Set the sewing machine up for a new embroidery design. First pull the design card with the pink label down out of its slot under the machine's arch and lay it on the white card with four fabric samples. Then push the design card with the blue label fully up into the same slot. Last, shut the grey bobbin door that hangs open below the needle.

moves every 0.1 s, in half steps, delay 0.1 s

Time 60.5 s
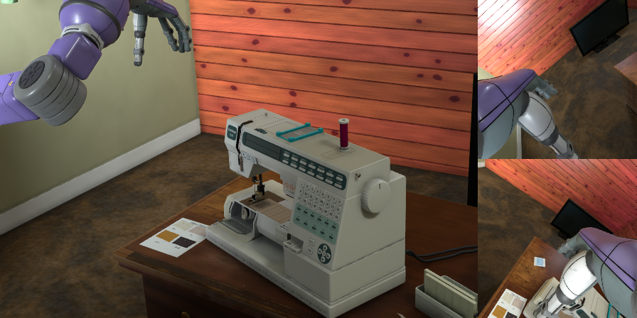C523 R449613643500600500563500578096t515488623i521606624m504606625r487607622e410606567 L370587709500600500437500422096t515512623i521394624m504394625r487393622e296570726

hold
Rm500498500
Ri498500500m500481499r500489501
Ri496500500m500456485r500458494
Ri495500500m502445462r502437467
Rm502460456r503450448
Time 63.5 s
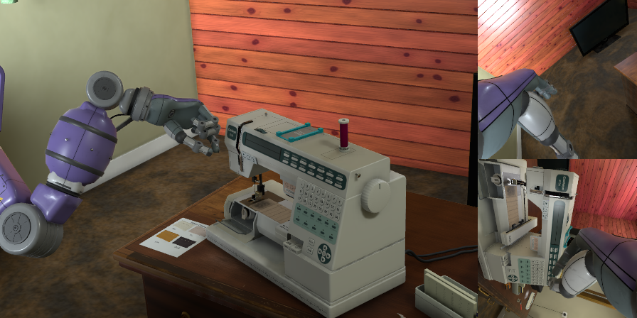C523 R476645582564547439568503573001t516535623i516557624m506543573r490540565e391671565 L370587709500600500437500422096t515512623i521394624m504394625r487393622e296570725

R520546463477502472500
R518546473478502474500
R518550479477502472500
R517552484477502472500
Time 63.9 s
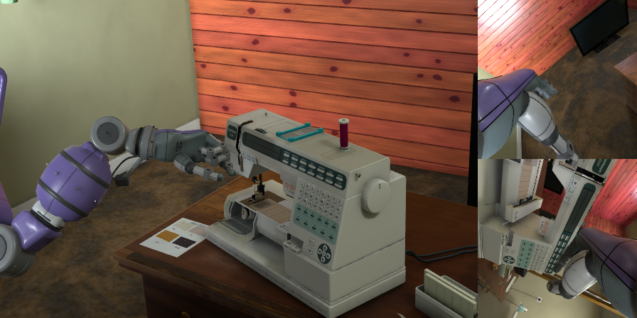C523 R481654574569522431570503571007t515531624i516562625m506544574r490540566e377680565 L370587709500600500437500422096t515512623i521394624m504394625r487393622e296570725

R514552491475502473500
R511552495475500473500
R510554500475500473500
R511554504477502472500
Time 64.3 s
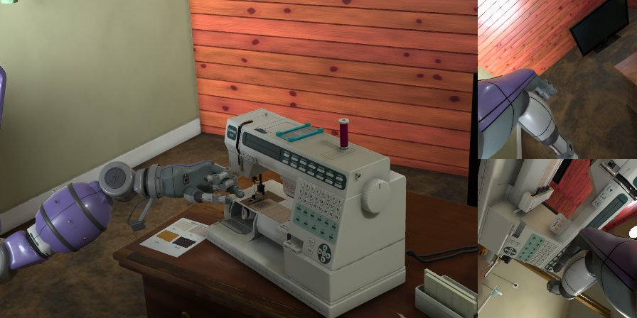C523 R484664572570495429571501570007t515531624i516562625m506544574r490540566e366689573 L370587709500600500437500422096t515512623i521394624m504394625r487393622e296570725

R510548508480500476500
R506540507483500481500
R503524503489500488500
hold
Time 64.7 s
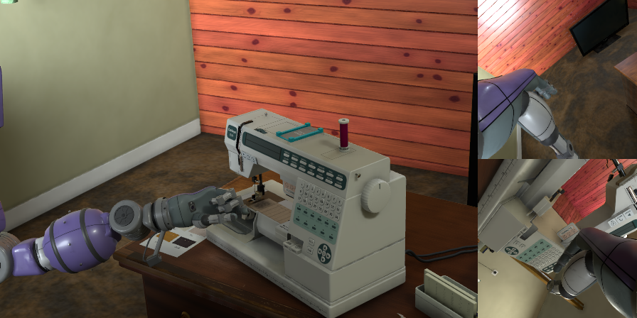C523 R485673573567474431572500570007t515531624i516562625m506544574r490540566e363698591 L370587709500600500437500422096t515512623i521394624m504394625r487393622e296570725

R500500500
R500498500
hold
R503502505
R508506515
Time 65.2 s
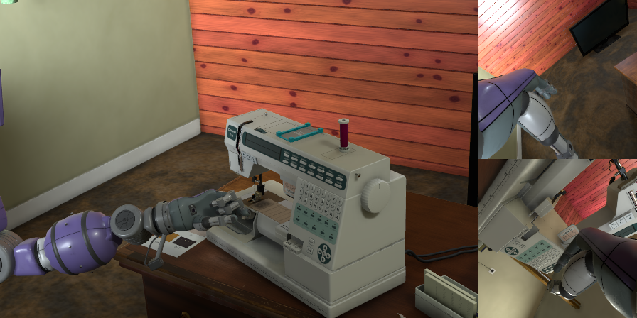C523 R485674573567473431572500570007t515531624i516562625m506544574r490540566e363699594 L370587709500600500437500422096t515512623i521394624m504394625r487393622e296570726

R517514529
R525522546
R533524554
R541520554
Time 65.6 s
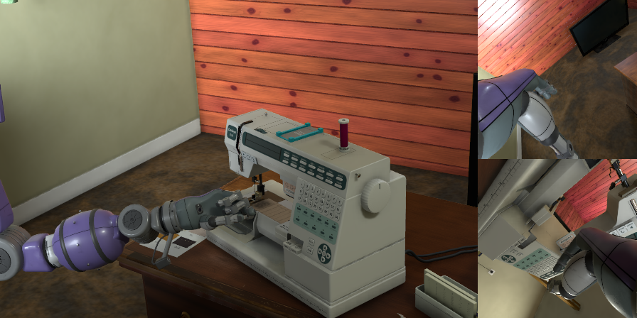C523 R489676579567473431572500570007t515531624i516562625m506544574r490540566e366700602 L370587709500600500437500422096t515512623i521394624m504394625r487393622e296570726

R547514551
R552508546
R553502541
R553500541
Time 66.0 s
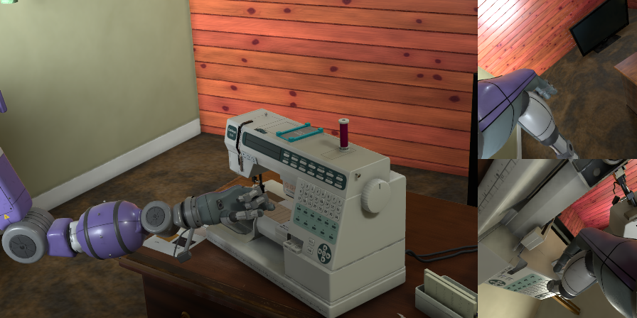C523 R499680590567472431572500570007t515531624i516562625m506544574r490540566e376698616 L370587709500600500437500422096t515512623i521394624m504394625r487393622e296570725

R545494537
R533484525
R517478510
R507474504
